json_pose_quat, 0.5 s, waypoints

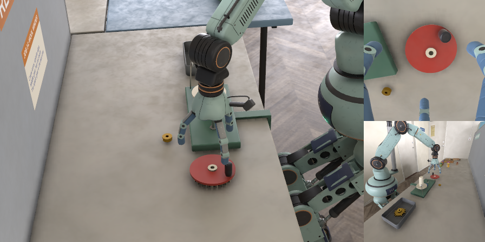R 410 349 97, 0 0 -100, 66 75 0, 135, tips 0 -75 147, 65 38 147, -65 38 147. Base. Camera 505 1533 1004, -2 -82 -58, -100 5 -5
{"arm": {"position": [0.410, 0.349, 0.097], "rotation": [0.002, 0.355, 0.935, 0.000], "gripper": 0.135, "thumb": [0.000, -0.075, 0.147], "index": [0.065, 0.038, 0.147], "middle": [-0.065, 0.038, 0.147]}, "base": [0.000, 0.000, 0.000]}

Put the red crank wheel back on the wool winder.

{"arm": {"position": [0.412, 0.364, 0.080], "rotation": [0.002, 0.355, 0.935, 0.004], "gripper": 0.134, "index": [0.065, 0.038, 0.146], "middle": [-0.065, 0.037, 0.147]}}
